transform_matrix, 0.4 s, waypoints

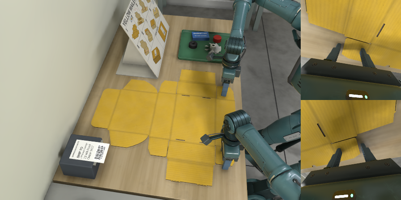R 356 -104 15, 1 7 -100, -7 -100 -7, 60. L 354 246 15, 0 -7 -100, 8 -99 7, 59. Base. Camera 504 871 909, 12 -69 -72, -99 -17 0
right matrix: 0.998 -0.069 0.008 0.356 -0.069 -0.995 0.071 -0.104 0.003 -0.071 -0.997 0.015; gripper: 0.060
left matrix: 0.997 0.082 -0.001 0.354 0.081 -0.994 -0.068 0.246 -0.006 0.068 -0.998 0.015; gripper: 0.059
base: 0.000 0.000 0.000

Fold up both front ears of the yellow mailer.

right matrix: 0.997 -0.070 -0.007 0.356 -0.070 -0.995 0.076 -0.095 -0.012 -0.075 -0.997 0.013
left matrix: 0.996 0.083 -0.014 0.354 0.082 -0.993 -0.080 0.238 -0.021 0.079 -0.997 0.013; gripper: 0.060
